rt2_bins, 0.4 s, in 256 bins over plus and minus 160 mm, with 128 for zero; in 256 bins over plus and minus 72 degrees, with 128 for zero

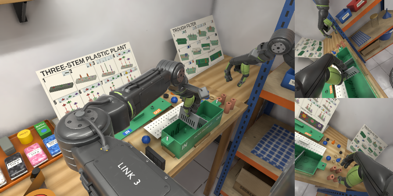R 388 -430 183, 0 0 -100, 99 -17 0, 32, tips 15 23 125, 24 71 125, 6 70 126, -10 40 66, -22 39 59. L 409 -175 147, -1 0 -100, 0 100 0, 0, tips 15 -39 124, 24 -53 126, 6 -54 124, -10 -43 56, -22 -42 51. Base. Camera 110 300 614, 59 -54 -60, -67 -74 0

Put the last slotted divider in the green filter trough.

0 128 128 128 128 128 128 168 128 128 128 128 128 128 128 128 128 128 128 128 128 128 128 128 128 104 126 129 127 255 128 128 128 128 128 128 128 128 128 128 128 128 128 128 128 128 128 128
